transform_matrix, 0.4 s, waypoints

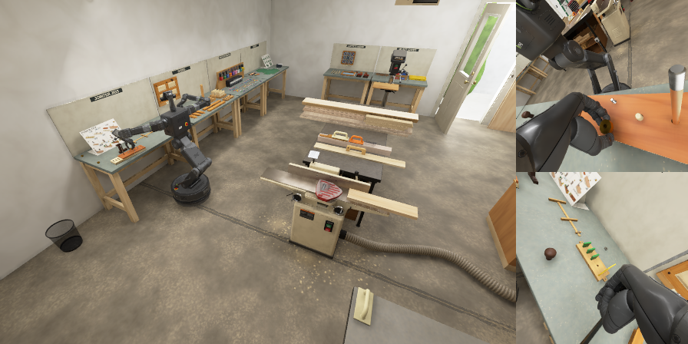R 336 -431 1067, 0 0 -100, 88 47 0, 0, tips 21 44 80, 17 48 125, 6 44 75, -10 40 67, -22 38 60. L 384 392 910, 0 0 -100, 84 54 0, 22, tips 18 -25 124, 26 -62 127, 7 -61 126, -9 -40 58, -21 -40 53. Base. Camera -1995 1817 2289, 37 -71 -59, -89 -45 -1
right matrix: -0.475 0.880 -0.001 0.336 0.880 0.475 0.004 -0.431 0.004 0.000 -1.000 1.067; gripper: 0.000; thumb: 0.021 0.044 0.080; index: 0.017 0.048 0.125; middle: 0.006 0.044 0.075; ring: -0.010 0.040 0.067; little: -0.022 0.038 0.060
left matrix: -0.540 0.841 0.003 0.384 0.841 0.540 0.003 0.392 0.001 0.004 -1.000 0.910; gripper: 0.022; thumb: 0.018 -0.025 0.124; index: 0.026 -0.062 0.127; middle: 0.007 -0.061 0.126; ring: -0.009 -0.040 0.058; little: -0.021 -0.040 0.053
base: 0.000 0.000 0.000

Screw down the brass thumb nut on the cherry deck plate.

right matrix: -0.475 0.880 -0.001 0.337 0.880 0.475 0.003 -0.430 0.003 0.001 -1.000 1.067; index: 0.018 0.049 0.125
left matrix: -0.971 0.239 0.000 0.386 0.239 0.971 0.003 0.394 0.001 0.002 -1.000 0.909; gripper: 0.032; thumb: 0.017 -0.020 0.124; index: 0.025 -0.070 0.126; middle: 0.007 -0.070 0.125; ring: -0.009 -0.040 0.061; little: -0.022 -0.040 0.055
